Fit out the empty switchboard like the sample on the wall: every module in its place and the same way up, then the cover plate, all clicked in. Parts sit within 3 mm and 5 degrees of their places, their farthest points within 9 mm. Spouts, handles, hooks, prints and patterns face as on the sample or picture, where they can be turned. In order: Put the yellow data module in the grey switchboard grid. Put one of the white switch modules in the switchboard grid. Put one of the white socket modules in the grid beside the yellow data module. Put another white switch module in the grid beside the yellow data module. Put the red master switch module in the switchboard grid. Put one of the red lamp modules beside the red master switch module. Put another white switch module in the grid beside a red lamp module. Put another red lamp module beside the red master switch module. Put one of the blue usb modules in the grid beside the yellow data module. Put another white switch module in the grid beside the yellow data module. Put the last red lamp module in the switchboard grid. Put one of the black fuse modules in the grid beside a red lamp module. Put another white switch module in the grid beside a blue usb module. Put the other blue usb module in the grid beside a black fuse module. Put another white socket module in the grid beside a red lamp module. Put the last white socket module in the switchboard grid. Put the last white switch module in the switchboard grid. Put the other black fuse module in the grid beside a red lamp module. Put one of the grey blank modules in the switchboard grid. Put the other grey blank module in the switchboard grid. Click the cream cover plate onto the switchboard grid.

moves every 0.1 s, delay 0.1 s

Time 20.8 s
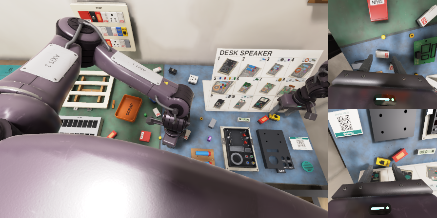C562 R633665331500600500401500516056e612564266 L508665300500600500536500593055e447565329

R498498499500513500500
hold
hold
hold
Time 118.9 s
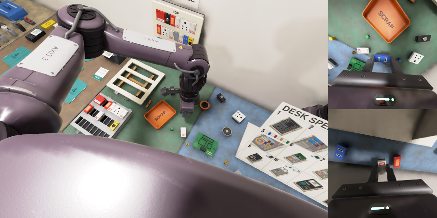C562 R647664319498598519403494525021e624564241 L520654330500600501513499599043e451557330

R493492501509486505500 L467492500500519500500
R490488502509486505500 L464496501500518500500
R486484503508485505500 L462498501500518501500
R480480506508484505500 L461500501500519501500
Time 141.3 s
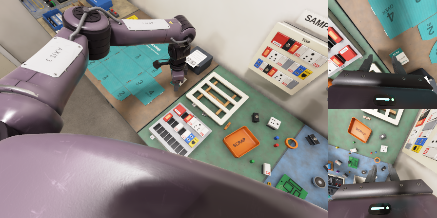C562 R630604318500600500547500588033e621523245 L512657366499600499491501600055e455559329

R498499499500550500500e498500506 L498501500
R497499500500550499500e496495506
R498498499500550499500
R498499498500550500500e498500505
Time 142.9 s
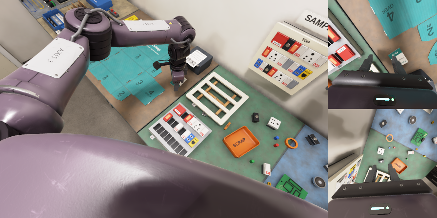C562 R630604318500600500462500408033e621523245 L512658367499600500489500599055e455560329

R499499499500550500500e497497505
R498499499500550500500
R498499498500550500500e499502505
R499499499500549500500
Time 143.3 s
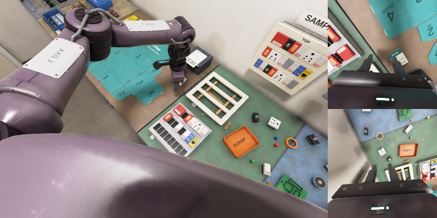C563 R630604318500600500408500460033e621523246 L512658367499600500489500599055e455560329

R499499499500548500500e497497505
R498499499500538500500
R498498499500526500500
R498499499500514500500
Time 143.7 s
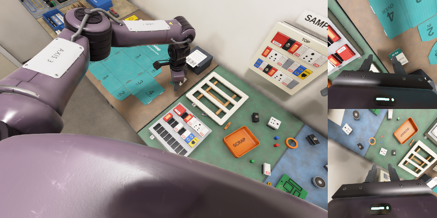C562 R630604319500600500402500522033e621523246 L512658367499600500489500599055e455560329

hold
hold
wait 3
R497498499
hold
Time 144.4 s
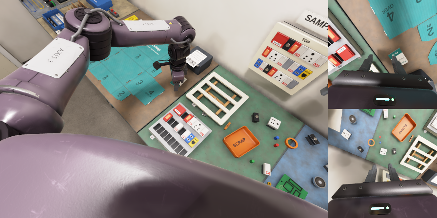C562 R630604318500600500404500529033e621524246 L512658367499600500489500599055e455560329

hold
hold
B500498499
B500492496
B500483491
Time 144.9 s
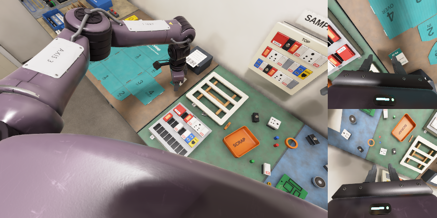C563 R630604318500600500404500529033e621524246 L512658367499600500489500599055e456560329

B499473485
L503498497500500500500 B499464480
R504501496 B499456476
B499451473
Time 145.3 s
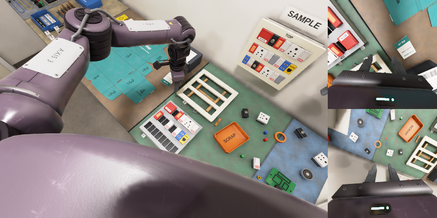C563 R630604318500600499404500529033e623524245 L513658366500600500489500599055e457560328

B498448471
B498446469
B498445469
B498446470
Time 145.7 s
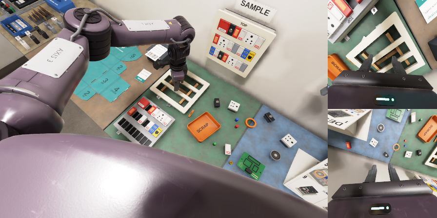C563 R629604318500600500404500529033e621524245 L512658367500600500489500599055e455559329

B498449472
B498455474
B499461478
B499469483
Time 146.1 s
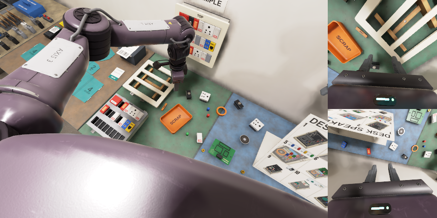C562 R629604318499600500404500529033e623524244 L512658367499600500489500599055e457560329

B500477487
B500487492
hold
hold
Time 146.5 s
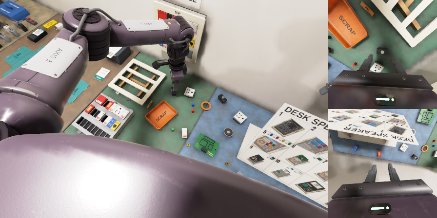C562 R628604319500600500404500529033e620524246 L511658367499600500489500599055e454560330

hold
hold
hold
R496504502500499500500 L501506498
